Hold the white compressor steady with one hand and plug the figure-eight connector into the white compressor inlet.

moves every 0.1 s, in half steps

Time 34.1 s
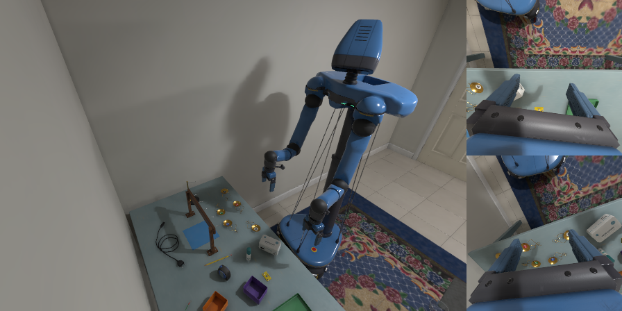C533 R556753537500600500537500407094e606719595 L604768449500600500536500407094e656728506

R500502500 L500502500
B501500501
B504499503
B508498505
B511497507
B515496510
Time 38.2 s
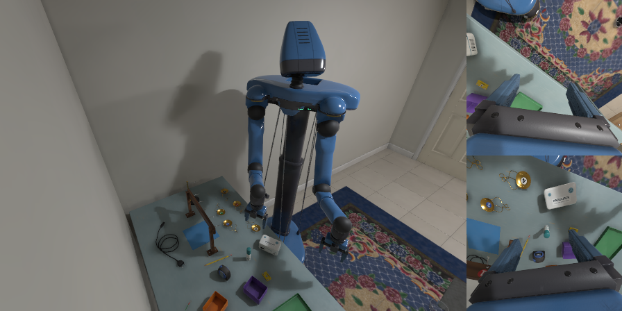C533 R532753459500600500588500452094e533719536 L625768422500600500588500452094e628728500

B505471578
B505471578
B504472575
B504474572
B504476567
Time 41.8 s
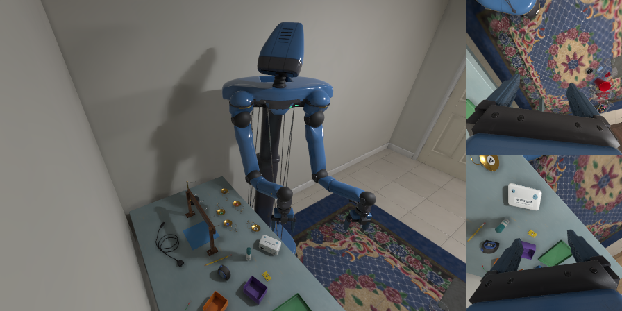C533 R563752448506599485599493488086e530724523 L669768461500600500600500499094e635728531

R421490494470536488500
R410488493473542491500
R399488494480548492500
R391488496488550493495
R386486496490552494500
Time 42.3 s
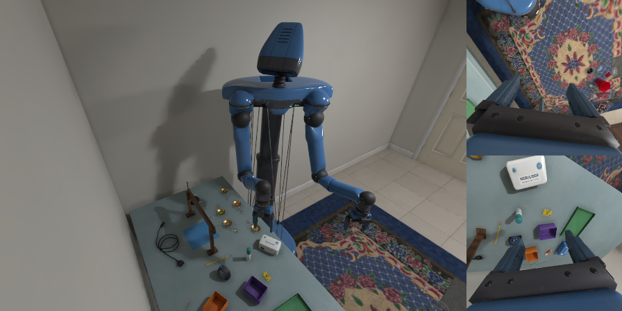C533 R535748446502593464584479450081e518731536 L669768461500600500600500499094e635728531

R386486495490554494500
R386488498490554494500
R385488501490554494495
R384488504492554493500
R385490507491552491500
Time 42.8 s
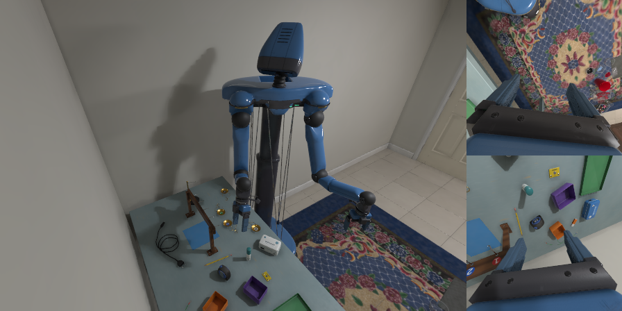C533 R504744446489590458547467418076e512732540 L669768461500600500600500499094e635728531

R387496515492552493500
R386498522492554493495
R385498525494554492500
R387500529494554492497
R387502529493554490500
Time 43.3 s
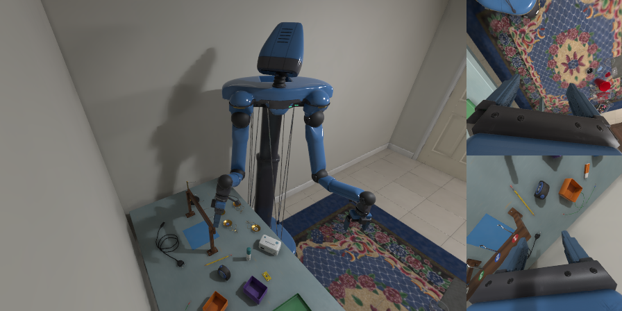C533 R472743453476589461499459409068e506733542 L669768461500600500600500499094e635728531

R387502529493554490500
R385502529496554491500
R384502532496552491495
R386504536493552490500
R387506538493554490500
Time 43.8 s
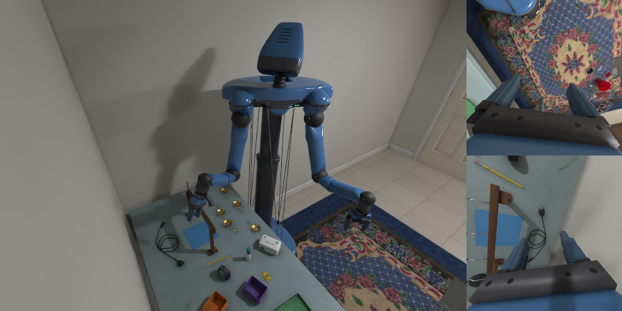C533 R441743462468590470451457425063e498731539 L669768461500600500600500499094e635728531

R389510546493554490500
R390514552494554492495
R393518559497554488500
R396520564498552487500
R398522565498552487500
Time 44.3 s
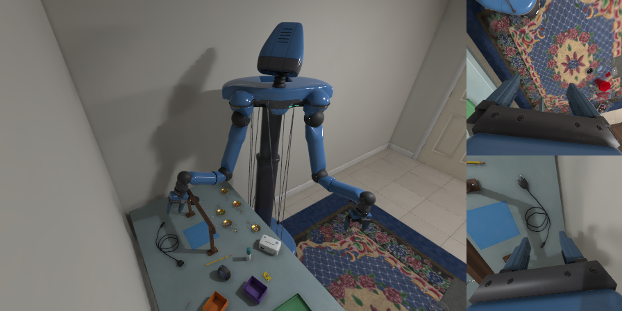C533 R411748478466592483416462461058e486728537 L669768461500600500600500499094e635728531

R401526566499552485500
R406532568502550481500
R413536567505548478500
R422542567507546474500
R430548566509546473500
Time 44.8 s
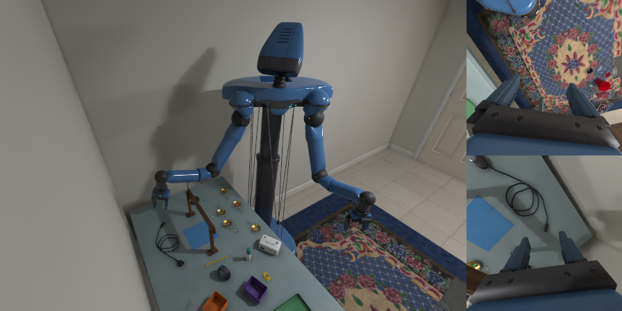C533 R387757496482598500402482504058e467719536 L669768461500600500600500499094e635728531

R440548560511540472500
R449544551511534472500
R463532538508526480500
R477518525505516488500
R490510512504506494500
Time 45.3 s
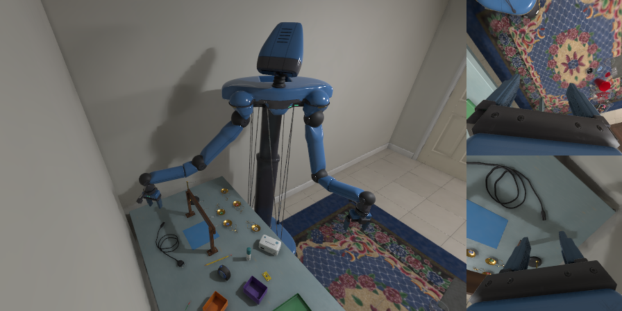C533 R376766507503600509404500528058e449703534 L669768461500600500600500499094e635728531

hold
hold
hold
R500502500
hold
R500506500 L500506500
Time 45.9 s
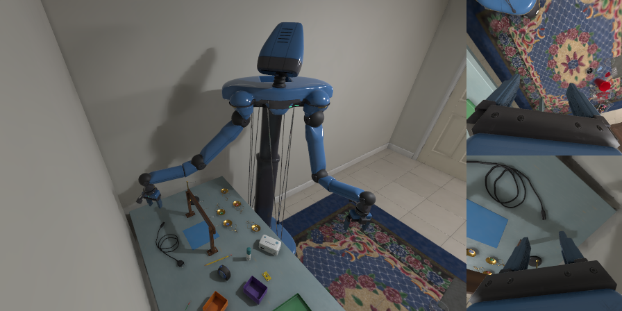C533 R377766507503599510404500528058e448702534 L669768461500600500600500499094e635728531

R500514500e501514502 L500516500e500512500
R500528500e501530502 L500528500e500528500
R500542500e501540502 L500542500e500540500
R500552500e500542500 L500552500e500542500
R498554501e500540500 L500554500e500542500
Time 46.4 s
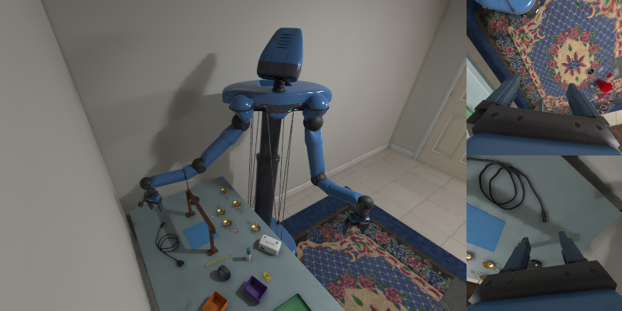C533 R377775507503599510404500528058e448710534 L669776461500600500600500499094e635736531

R498546501e500540500 L500546500e500540500
R500540500e500540500 L500540500e500540500
R500540500e500542500 L501540502e500540500
R500544500e500542500 L501544502e500542500
R500542500e500542500 L500542500e502542499
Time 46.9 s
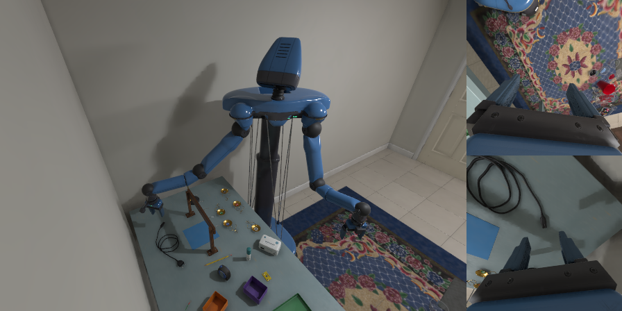C533 R377786507503599510404500528058e448721534 L669788461500600500600500499094e635747531

R500542500e501542502 L500542500e501540497
R500542500e500542500 L500542500e501540497
R500544500e500542500 L500544500e502540499
R500538500e500542500 L500538500e501540497
R500526500e501538502 L500526500e503536496
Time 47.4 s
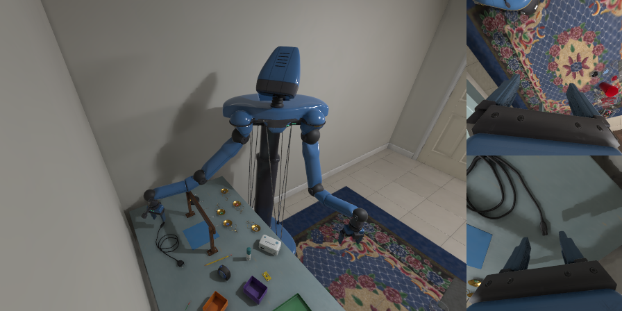C533 R377797507503599510404500528058e448733534 L669799461500600500600500499094e635758531

hold
hold
hold
hold
hold
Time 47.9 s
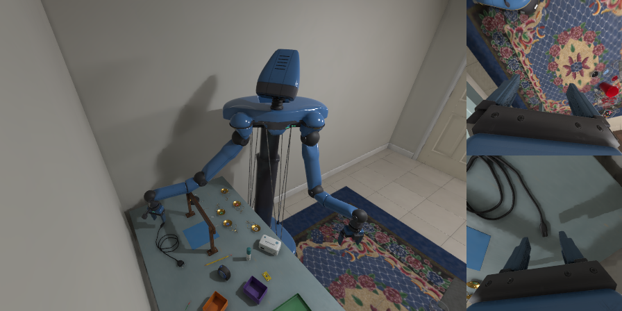C533 R377798507503599510404500528058e448735534 L669800461500600500600500499094e635761531

R499522498500500500495
R501540497500500500491
R501554497
R501558497498500501489
R501548497
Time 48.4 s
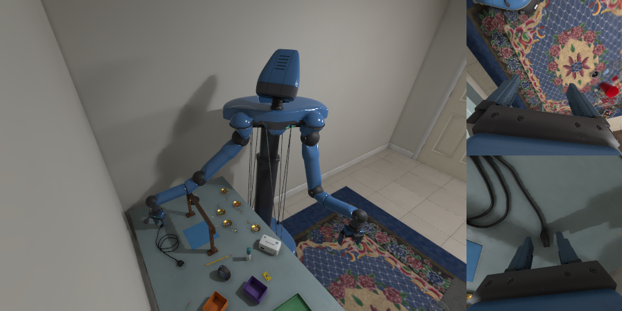C533 R377810507503599509404501528047e446733533 L669800461500600500600500499094e635761531

R498532496
R499516498
hold
hold
hold
hold
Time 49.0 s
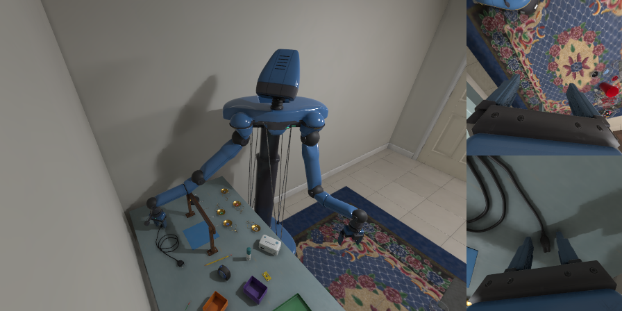C533 R377813507503600509404500528047e445731532 L669800461500600500600500499094e635761531

R499506498
hold
hold
hold
R498508501500498500487
R498512501501498502460
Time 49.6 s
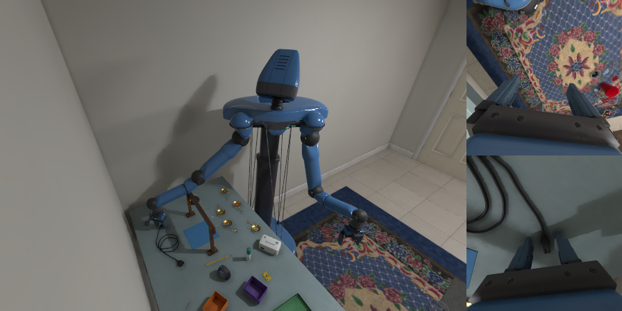C533 R377814506503600509404500527047e444730532 L669800461500600500600500499094e635761531

R498510501503500501460
R500506500502500499460
hold
R497504499498500501465
hold
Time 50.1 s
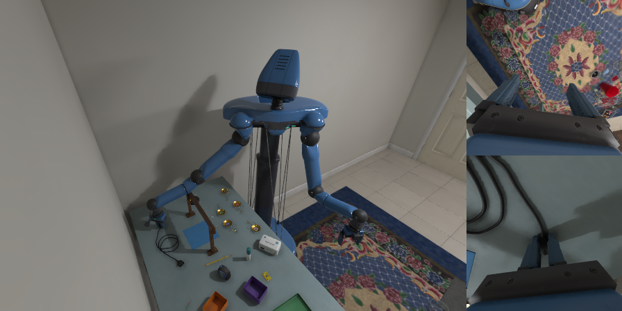C533 R377814506502599510404500527018e444729532 L669800461500600500600500499094e635761531

R497500499500500500500
R495484498
R488460495500498500500
R484428490500496500500
R480402486500494500500
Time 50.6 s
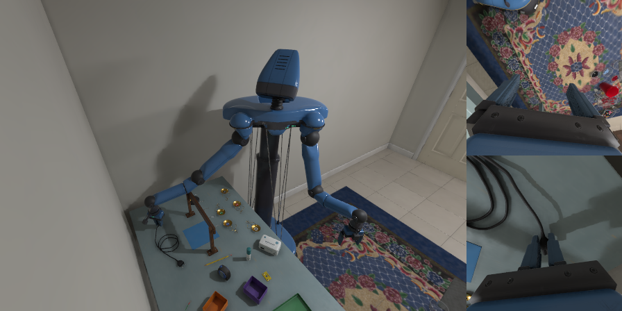C533 R375805505502600510403499526018e445730532 L669800461500600500600500499094e635761531

R477388480501486502500
R479384475499480503500
R482384469498474505500
R482382462496466511500
R484386459494460519500
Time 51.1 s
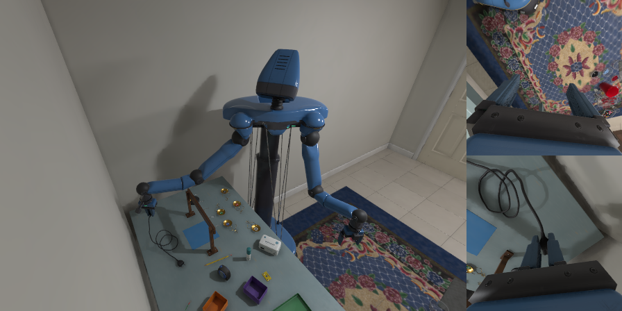C533 R369773497494600508400494504018e443726528 L669800461500600500600500499094e635761531

R487390455491458527500
R490394456492458533500
R493394454493458535500
R499392453493456537500
R505388451495456536500
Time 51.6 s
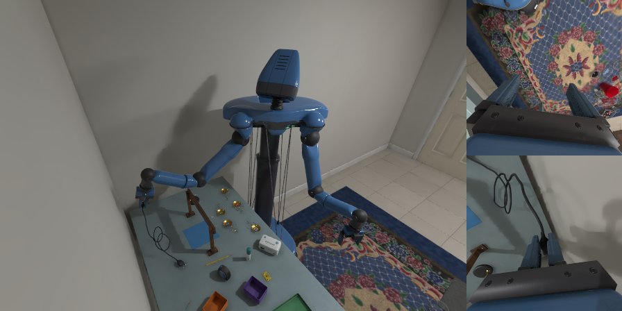C533 R367742485464593492413464466018e447729525 L669800461500600500600500499094e635761531

R511388450499458534500
R514384451501458533500
R518382451502458535500
R522384454504458536500
R525384455507458537500
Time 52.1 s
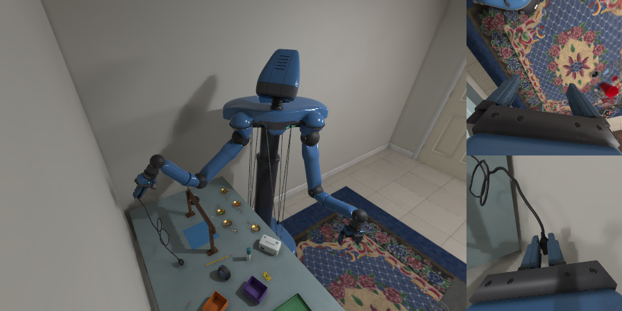C533 R371710472442577474449441437018e449725518 L669800461500600500600500499094e635761531

R528384457507460537500
R531382458507460537500
R533384459510462538500
R536382460510464538500
R537382462510466538500
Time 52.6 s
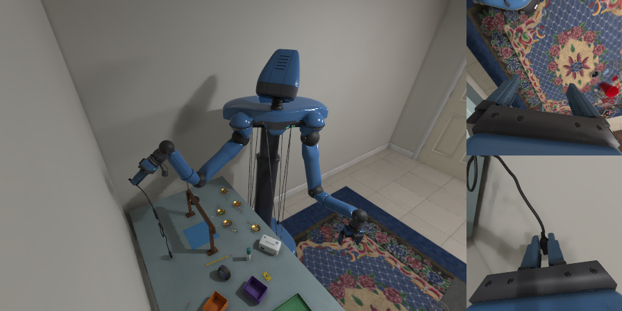C533 R380677460431557456498438422018e449715509 L669800461500600500600500499094e635761531

R538382464510468538500
R539382465509470536500
R540382467510472535500
R541382466510472535500
R542382468511474537500
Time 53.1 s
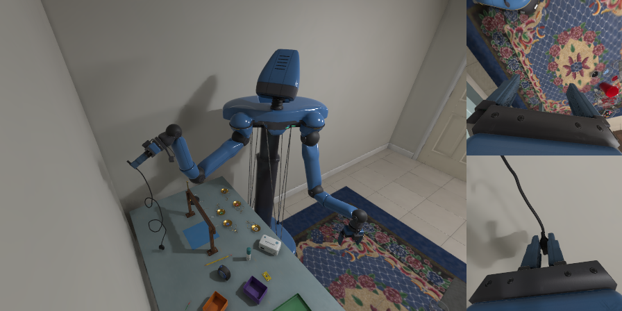C533 R391644450429538441540453421018e448699501 L669800461500600500600500499094e635761531

R543382470513474536500
R541382471512476534500
R542382473512478534500
R541384475511480532500
R540382476511482528500
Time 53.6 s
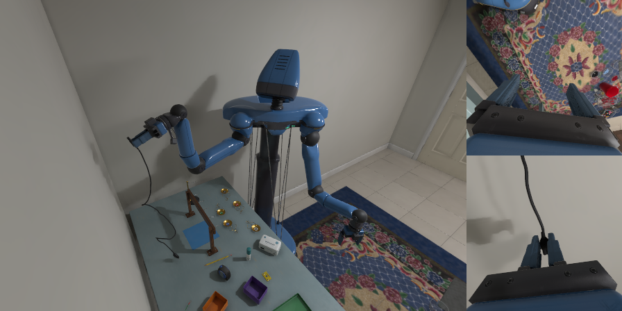C533 R402611442433524430568480429018e451677494 L669800461500600500600500499094e635761531

R538380477509484522500
R537382480505486520500
R534390483504488518500
R529402486504490513500
R520428490502492508500
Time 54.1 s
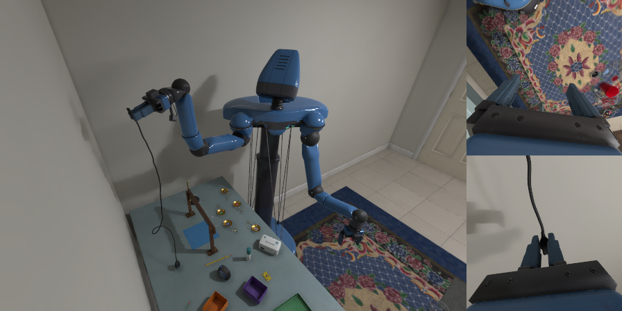C533 R412580436439518423578498438018e458648495 L669800461500600500600500499094e635761531

R513454494500496504500
R505480497499498503500
hold
R497504499
hold
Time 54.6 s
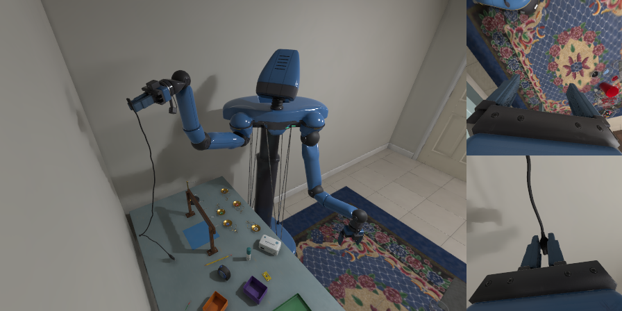C533 R413574435440517422580500439018e460643496 L669800461500600500600500499094e635761531

hold
hold
hold
hold
hold
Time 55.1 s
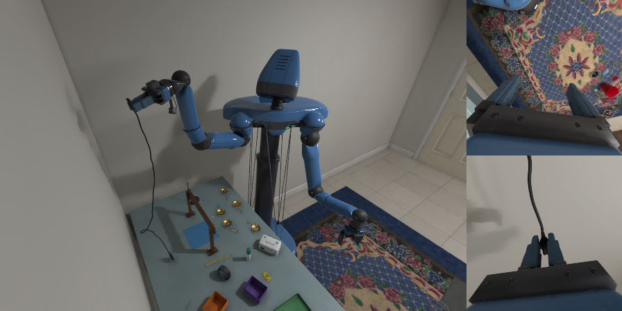C533 R413574435440517422579500439018e460643496 L669800461500600500600500499094e635761531

hold
hold
hold
hold
hold
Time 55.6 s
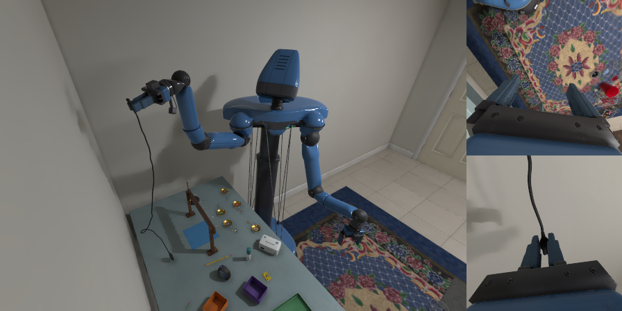C533 R413574435440517422579500439018e460643496 L669800461500600500600500499094e635761531

hold
hold
hold
hold
R501498502 L500498500
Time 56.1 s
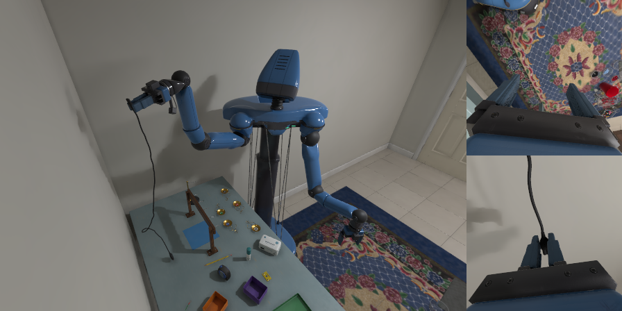C533 R413574435440517422579500439018e460643496 L669800461500600500600500499094e635761531

R501486502e503478501 L500488500e502486499
R501472502e501464502 L500472500e500468500
R502460504e501452502 L501460502e502458499
R499450503e504442505 L501452502e501456497
R499450503e504442505 L501452502e501456497
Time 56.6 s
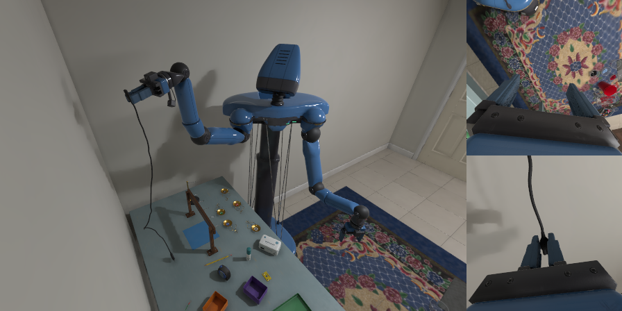C533 R413564435440517422579500439018e460633496 L669791461500600500600500499094e635753531

R501456502e504448503 L500454500e501456497
R503462501e503454501 L500460500e501458497
R500464500e503456501 L500464500e502460499
R500462500e503454501 L500464500e502460499
R500460500e503452501 L500462500e502458499
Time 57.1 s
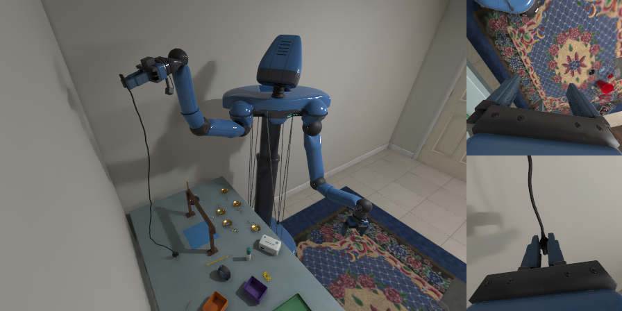C533 R413553435440517422579500439018e460621496 L669780461500600500600500499094e635742531

R501460502e503454501 L500460500e502458499
R502462504e501456502 L501462502e502460499
R501468502e500462500 L501468502e500460500
R501480502e498474496 L500480500e499464503
hold
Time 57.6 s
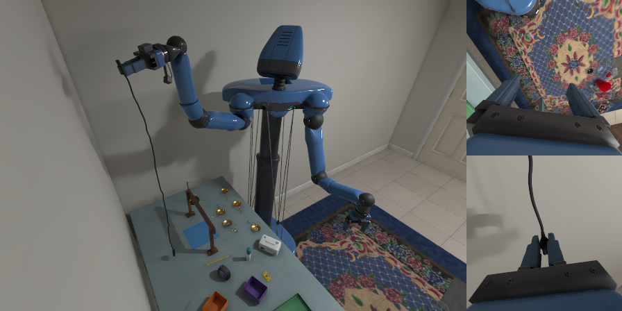C533 R414543436440517422579500439018e460612496 L669770461500600500600500499094e635731531

hold
hold
hold
R501500502
hold
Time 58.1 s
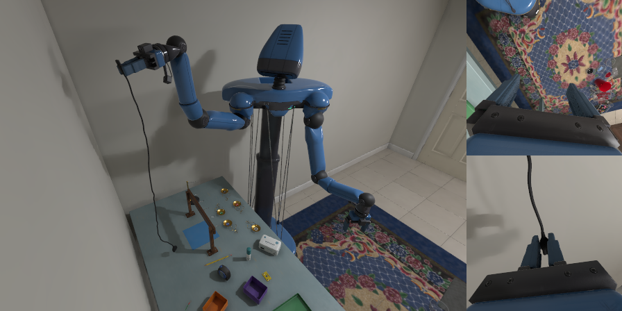C533 R413543435440517422579500439018e460612496 L669770461500600500600500499094e635730531

hold
hold
hold
hold
hold
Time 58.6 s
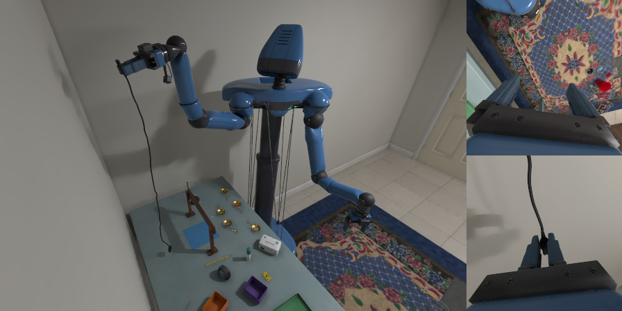C533 R413543435440517422579500439018e460612496 L669770461500600500600500499094e635730531

hold
hold
hold
hold
hold
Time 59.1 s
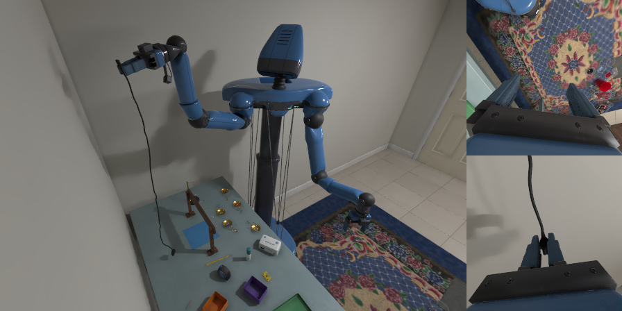C533 R413543435440517422579500439018e460612496 L669770461500600500600500499094e635730531

hold
hold
hold
hold
hold
